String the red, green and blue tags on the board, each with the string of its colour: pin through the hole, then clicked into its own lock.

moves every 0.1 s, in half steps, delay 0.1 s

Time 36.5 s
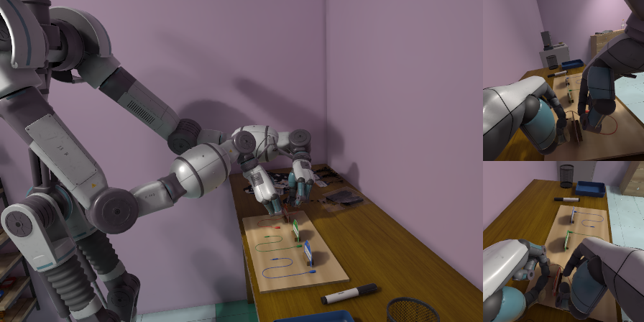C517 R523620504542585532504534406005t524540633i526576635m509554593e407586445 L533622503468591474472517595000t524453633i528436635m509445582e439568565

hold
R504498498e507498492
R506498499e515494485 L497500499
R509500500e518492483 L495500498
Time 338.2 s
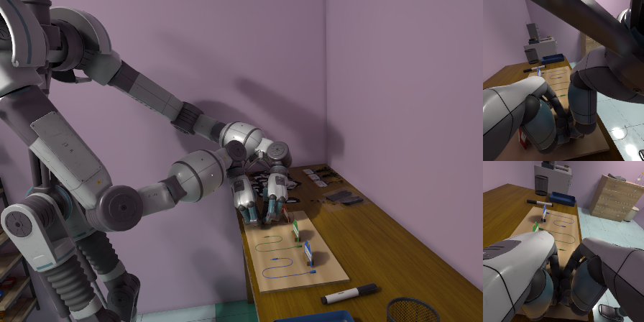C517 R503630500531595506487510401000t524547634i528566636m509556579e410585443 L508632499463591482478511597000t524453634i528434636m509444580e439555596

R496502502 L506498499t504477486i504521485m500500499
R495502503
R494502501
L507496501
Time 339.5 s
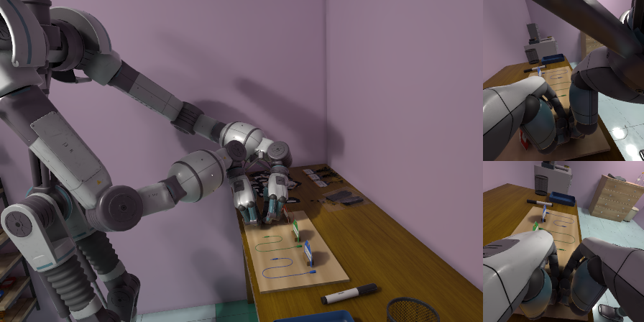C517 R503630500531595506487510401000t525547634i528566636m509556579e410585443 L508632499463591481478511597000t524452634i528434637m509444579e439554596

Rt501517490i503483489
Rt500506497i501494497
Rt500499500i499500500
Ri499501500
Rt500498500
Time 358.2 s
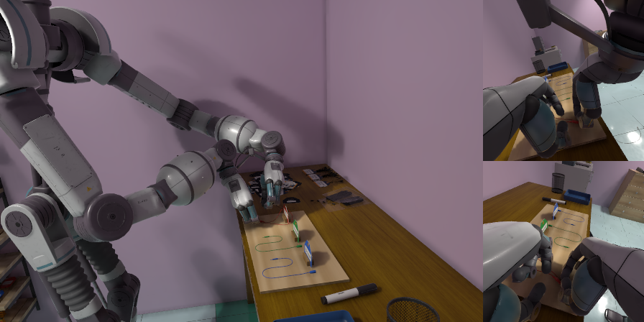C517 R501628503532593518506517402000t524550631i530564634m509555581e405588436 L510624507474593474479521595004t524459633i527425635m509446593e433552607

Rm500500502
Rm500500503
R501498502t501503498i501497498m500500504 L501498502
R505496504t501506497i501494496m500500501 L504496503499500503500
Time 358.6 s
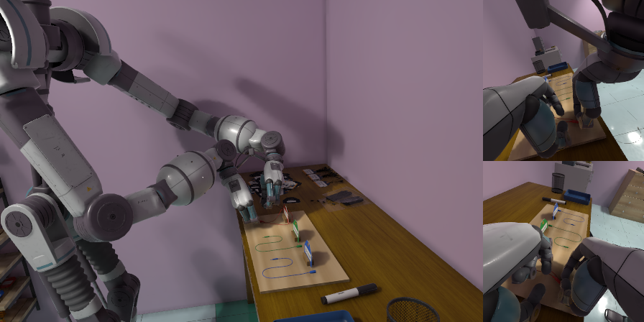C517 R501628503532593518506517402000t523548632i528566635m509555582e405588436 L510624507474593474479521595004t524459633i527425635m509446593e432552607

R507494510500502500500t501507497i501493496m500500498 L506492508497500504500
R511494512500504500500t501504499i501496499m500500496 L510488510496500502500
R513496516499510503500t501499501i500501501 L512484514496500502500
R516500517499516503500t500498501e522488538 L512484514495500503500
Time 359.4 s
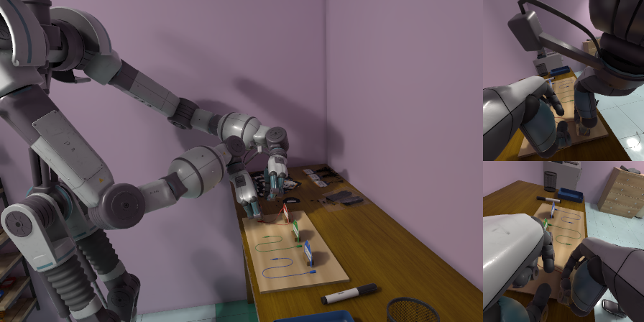C517 R506628508532594514493517402000t524548632i529566635m509555583e411585445 L513619511471591470479524595004t524459633i527425635m509446593e433551607

R500508500t501507497m500500498e509496491
R500506500t501504498i501496498m500500496
R500508500t500499500i499501500
R500506500t500498501i499502501m500501499
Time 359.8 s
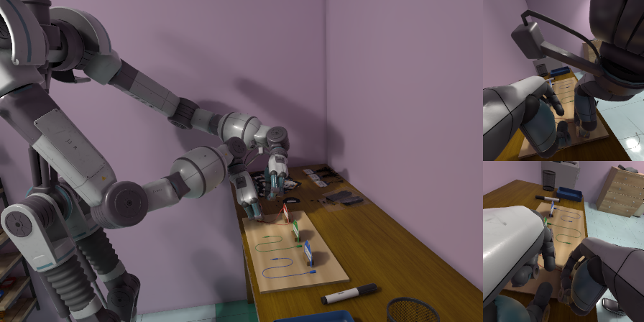C517 R506629508533594513492517402000t524549631i530564634m509555581e413583444 L513619511470591470478524595004t524459633i527425635m509446593e434551607

R500504500m500500502
R499508498m500500504
R499508498t501503499i501498499m500499504
R500510500t501506497i501495497m500500501 L500500500
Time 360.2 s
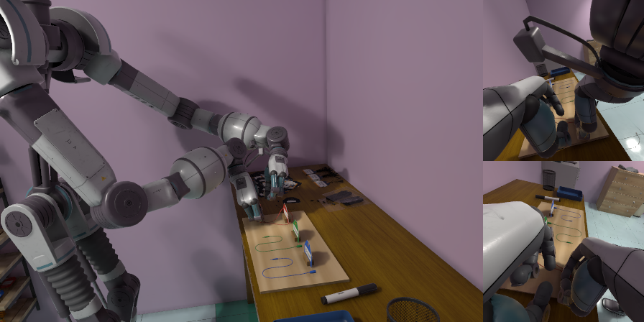C517 R506630508533594513492517402000t523547632i529565634m509555583e413584444 L513618511470591470478524595004t524459633i527425635m509446593e434551607

R500512500t501503499i500499500m500500496
R500512500t500499500i499502501m500500496
R500514500m500500499
Ri500503502m500500503
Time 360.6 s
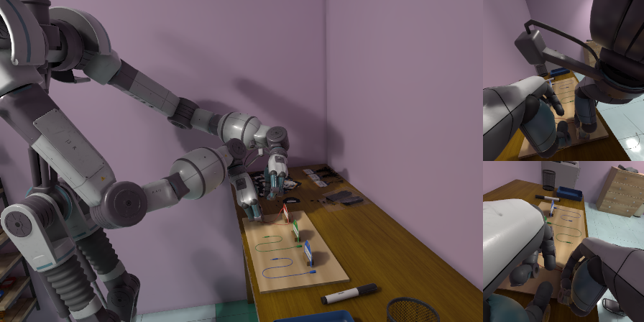C517 R506630507533593513492517402000t523548632i529563633m509555580e413584444 L513618511470591470478524595004t524459633i527425635m509446593e434551607

R499516503m500500504
Rm500500503
Rm500500502
hold
hold
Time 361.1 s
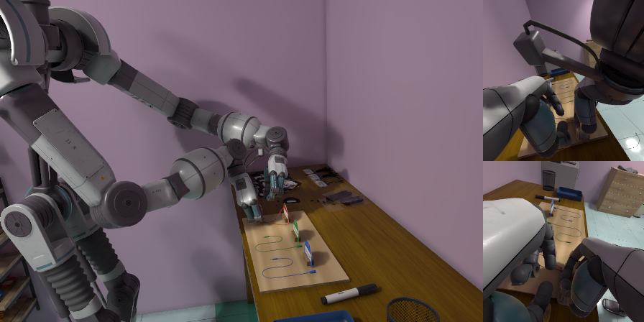C517 R506630508533594513492516402000t523547632i530563632m509555584e413584444 L513618511470591470478524595004t524459633i527425635m509446593e434551607

hold
hold
L505498502
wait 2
Ri499502503
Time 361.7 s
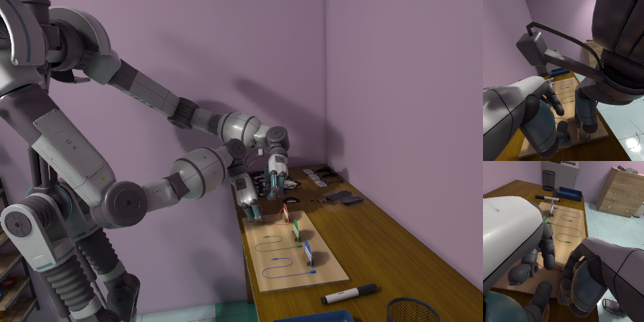C517 R506630508533594513492516402000t523547632i529563632m509555585e413584445 L513618512470591470478524595004t524459633i527425635m509446593e434551607

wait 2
R500518500
R498520501
R499524503
R499526503
hold
R499526503
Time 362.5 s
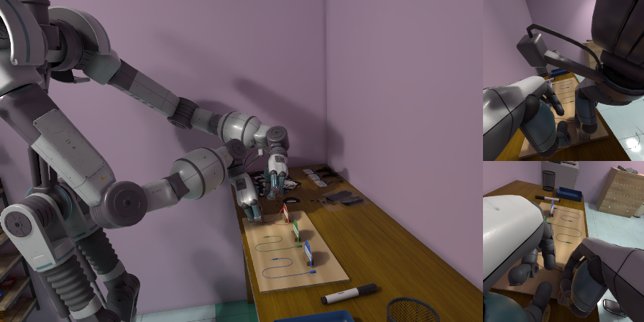C517 R506630507533593512492516402000t523546632i529562632m509555585e413584445 L513618511470591470478524595004t524459633i527425635m509446593e434551607

Ri500504503
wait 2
R501518502i499504504
R501510502
R501504502
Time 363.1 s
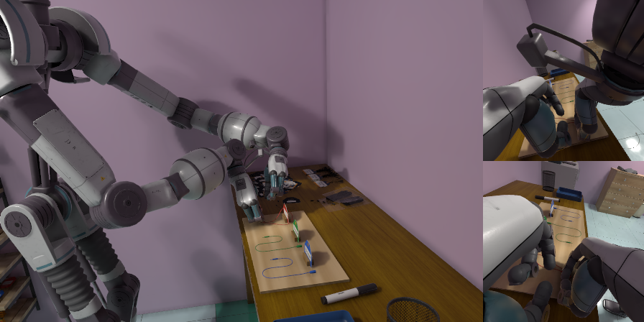C517 R506631507533594512492516402000t523546632i530563631m509555585e413584445 L513618512470591470478524595004t524459633i527425635m509446593e434551607

R498498501
R493492499
R489488497t501502500i500500501m500500501
R484488495t501505498i501495498m500500499e494502485
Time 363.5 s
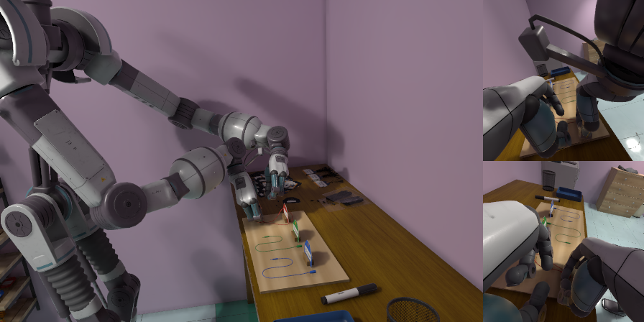C517 R505629507533594513492517402000t523547632i529566635m509555585e412584444 L514618512470591470478524595004t524459633i527425635m509446593e434551607

R478492493t501508497i501493496m500500497
R478500489t501507497m500500496
R481502490t501502499i500499499m500500496
Rt500498501i499501501m500500497
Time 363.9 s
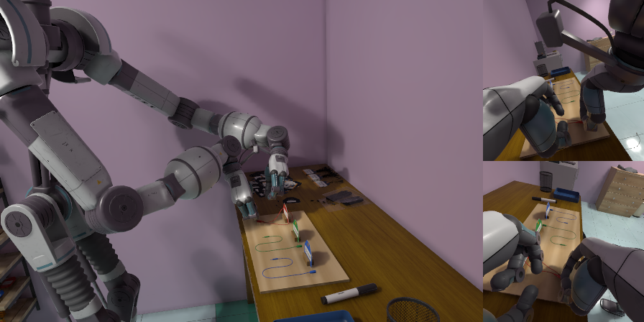C517 R501627506533593513492517402000t524550631i529564634m509555582e411585441 L514618512470591470478524595004t524459633i527425635m509446593e434551607

R495502498i499501501m500501500
Rm500500503
Rm500500504
Rt501503499i501497498
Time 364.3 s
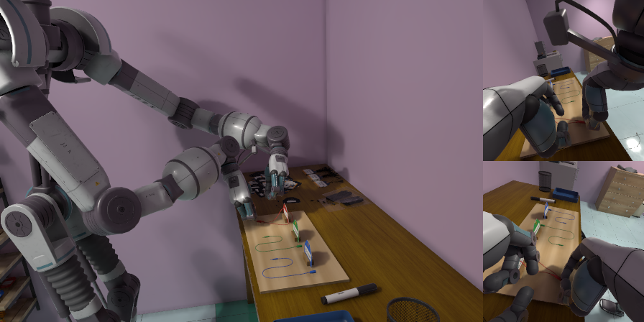C517 R500627505533593514492517402000t523548632i528565635m509555581e409586440 L514618512470591470478524595004t524459633i527425635m509446593e434551607

Rt501507497i501494496m500500501
R498500492t501505497i501496497 Li500499500
R495496473t501497499i500504499m500499503 L500502500
R492488447t500488502i499514501m500500507e477510465
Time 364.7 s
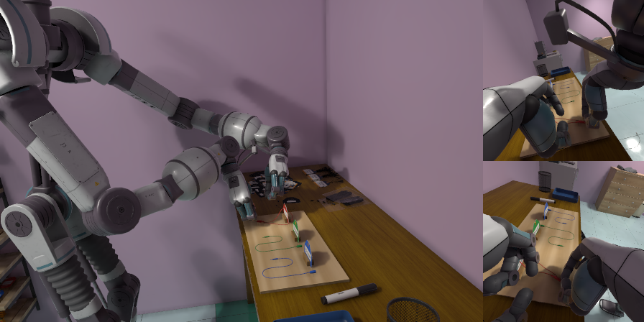C517 R500627504533594513492517402000t524549631i529564634m509555584e409586440 L514618512470591470478524595004t524459633i527424635m509446593e434551607

R490482422t500484503i498518502m500500508e452520465
R490482413498494501500t500488502i498514502m500500506e447522456 L498502496
R494486417496484500500t500495500i498506500 L497504495
R502490424495474498500i499501500 L496504488
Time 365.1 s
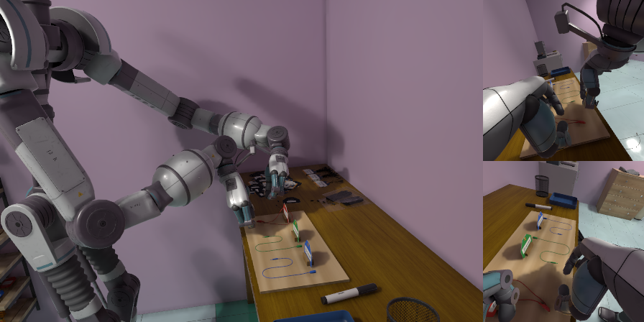C517 R498623488532594514495517401013t524535633i527582636m509554592e402589432 L513618511470591470478524595004t524459633i527424635m509446593e434551607

R508494430493468499500 L497502481
R505498434493464499500i500499500 L494504476
R506498435493462499500t500501500e492478400 L492506472
R509496436493462499500e494472399 L491504471
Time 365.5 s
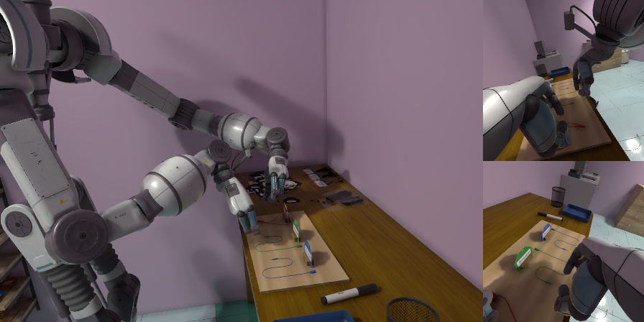C517 R500622473529594516519511402012t524535633i526582635m509554593e399588413 L513619507470591470478524595004t524459633i527424635m509446593e434552606

R514494438493464499500e495468405 L490504469
R517496448495464498500e496468416 L490506469
R520496462495464498500 L492504468
R519496476493464499500 L493504470
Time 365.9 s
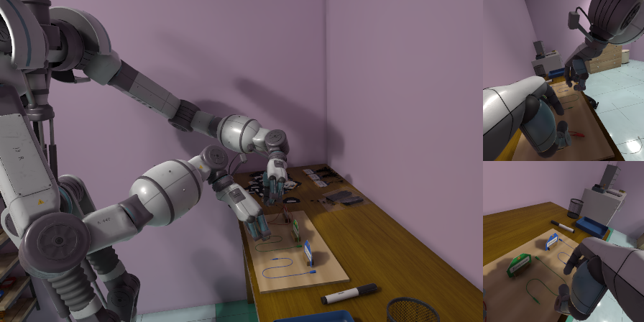C517 R503621461525595518545505411011t524536633i526581635m509554593e398581393 L511619501470591470479524595004t524459633i527424635m509446593e435553603

R519496485493462499500 L493504470e506502490
R520496487495462498500 L494506472e506502490
R523496488495464498500 L494508472e507504487
R524496490495464498500 L497508472503498501500
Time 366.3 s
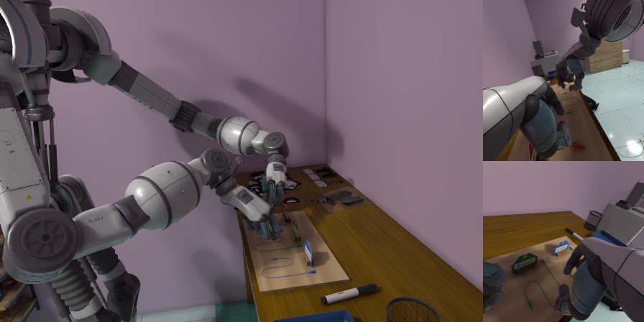C517 R507620458521596519565501424011t524536633i526581635m509554593e400575382 L510620495470591470478524595004t524459633i527424635m509446593e436554601

R526496493495464498500 L498506476508498502500
R526496493495464498500e515464460 L498506479511498503500
R526496493496462500500 L499506480511498503500
R526498493496462500500 L500508482511496503500
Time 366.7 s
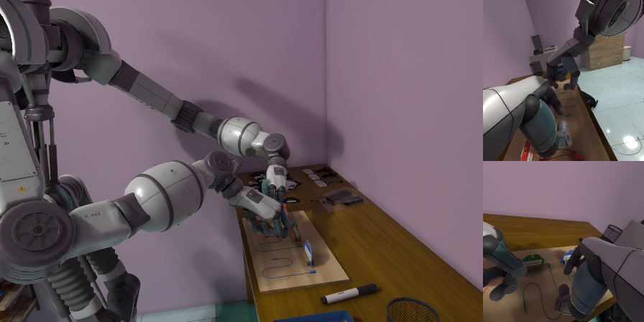C517 R512619457517597518583496444011t524536633i526581635m509554593e403568374 L509622490469592474477519595004t524459633i527424635m509446593e439553598

R525498496495464498500 L501508481511496503500
R527498499495464498500 L501508481511498503500
R531498499493464499500 L501508481511498503500
R531502504493462499500e528464480 L501508481511498503500
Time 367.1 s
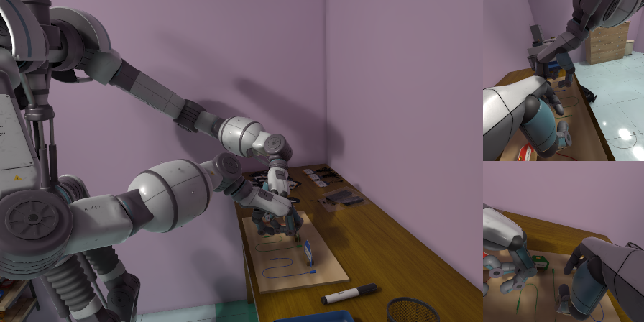C517 R518619456512598516596493472011t524536633i526581635m509554593e406562368 L509623486467592482475510596004t524459633i527424635m509446593e442552594

R532504508496462500500e533464485 L500510484509498504500
R533502507496464500500e533466489 L500510487505498502500
R533504507495464498500e533470494 L501512488
R530508509495466498500 L502510490
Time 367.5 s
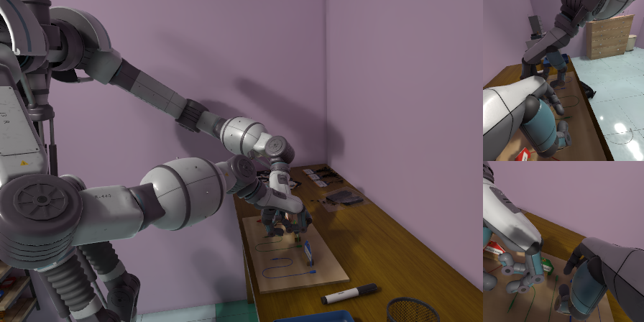C517 R524620457508599513600492499011t524536633i526581635m509554593e413554365 L509626483465593486473504596004t524459633i527424635m509446593e445551591

R524520507497472499500 L500510491500500500500
R519528506499482498500 L501508493
R508530502500492500500 L500506496
R501524502
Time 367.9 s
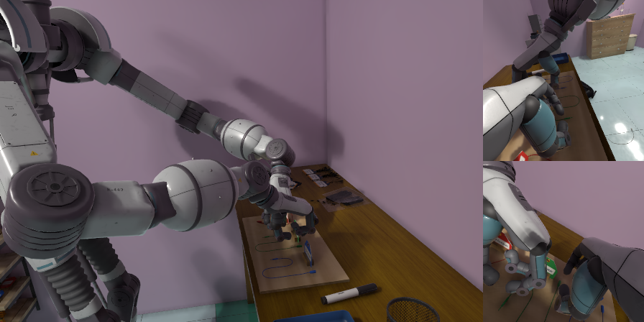C517 R529624458507599511598491517011t524536633i526581635m509554593e418551365 L510628481465593487473504596004t524459633i527424635m509446593e445552589

L499500498
hold
hold
R500502500
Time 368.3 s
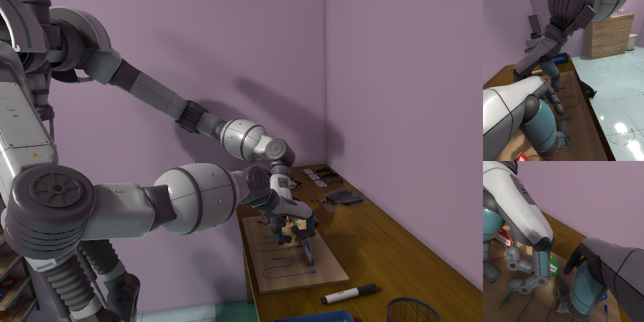C517 R529626459507599512598491517011t524536633i526581635m509554593e418552366 L509628481465593486473504596004t524459633i527424635m509446593e445552588

hold
hold
R503498501 L498502501
L496502500
hold
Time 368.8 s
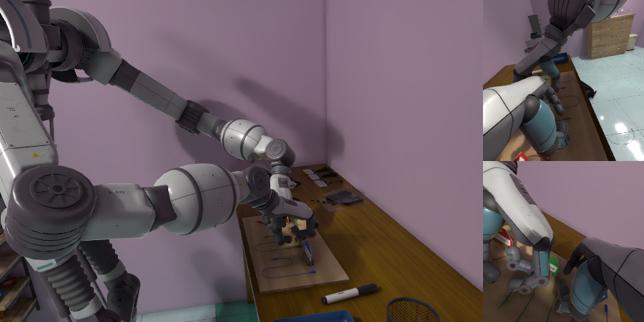C517 R529626459507599512598491517011t524536633i526581635m509554593e418552366 L509628481465593486473504596004t524459633i527424635m509446593e445553588

L500500500
hold
R500502500
R503508501 L499506494
R505514502 L498512488500498500500
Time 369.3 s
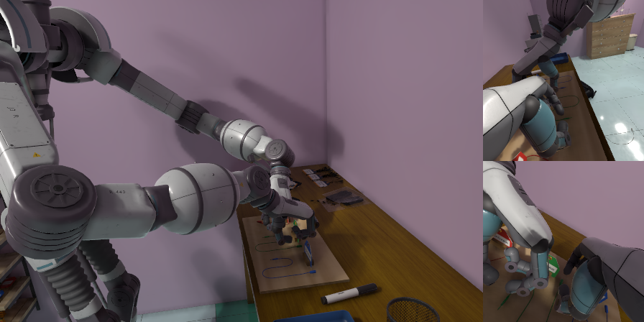C517 R529626459507599512598491517011t524536633i526581635m509554593e419552366 L509628481465593486473504596004t524459633i527424635m509446593e445553588

R507518501 L498520483500496500500
R507518501 L499522485
R504518500 L499520489500498500500
R503514501 L499516494
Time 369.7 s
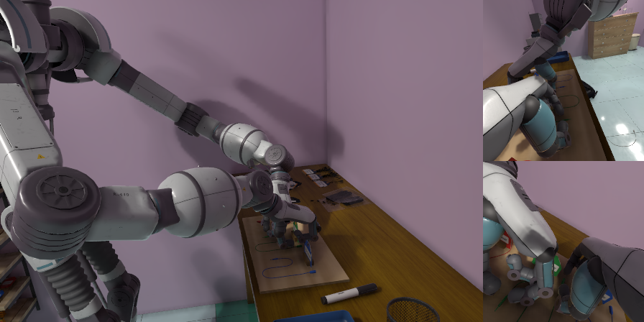C517 R531630459506599512598492517011t524536633i526581635m509554593e419553368 L509632477465593486471504596004t524459633i527424635m509446593e445555586

R500510500 L501510497
R500506500 L500506500
L500506500
hold
